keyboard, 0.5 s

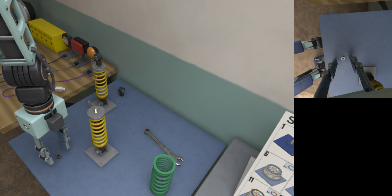R -230 534 352, -1 100 0, 49 1 87, 47. Base. Camera 569, 4 66 75, 100 -6 0

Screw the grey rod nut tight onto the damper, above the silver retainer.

> f10 x12
